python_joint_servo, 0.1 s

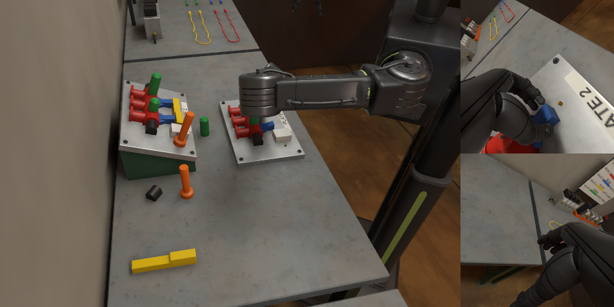R joints 145 92 -122 132 -99 81 -139, 411 -341 276, 0 0 -100, 100 0 0, 81, tips 13 -10 103, 18 89 104, 3 90 105, -11 90 102, -24 88 86. L joints 90 30 -114 113 50 -39 49, 448 -11 48, 0 0 -100, -59 81 0, 27, tips 12 -20 104, 20 -59 105, 5 -59 105, -8 -36 47, -18 -35 43. Torso joints 740. Base. Camera 155 949 749, 29 -67 -68, -91 -40 0
right.servo_j([2.539, 1.602, -2.124, 2.300, -1.736, 1.405, -2.429])
right.gripper.move(0.081)
right.move_thumb(0.013, -0.010, 0.103)
right.move_index(0.018, 0.089, 0.104)
right.move_middle(0.003, 0.090, 0.105)
right.move_ring(-0.011, 0.090, 0.102)
right.move_little(-0.024, 0.088, 0.086)
left.servo_j([1.565, 0.527, -1.982, 1.979, 0.881, -0.688, 0.862])
left.gripper.move(0.027)
left.move_thumb(0.012, -0.020, 0.104)
left.move_index(0.020, -0.059, 0.105)
left.move_middle(0.005, -0.059, 0.105)
left.move_ring(-0.008, -0.036, 0.047)
left.move_little(-0.018, -0.035, 0.043)
torso.move(0.740)
base.move(0.000, 0.000, 0.000)

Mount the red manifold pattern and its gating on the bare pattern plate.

right.servo_j([2.536, 1.606, -2.129, 2.305, -1.744, 1.401, -2.427])
left.servo_j([1.669, 0.600, -1.986, 2.064, 0.984, -0.697, 0.817])
left.gripper.move(0.036)
left.move_thumb(0.012, -0.015, 0.104)
left.move_index(0.020, -0.063, 0.105)
left.move_middle(0.005, -0.063, 0.105)
left.move_ring(-0.008, -0.034, 0.053)
left.move_little(-0.017, -0.033, 0.048)
torso.move(0.743)
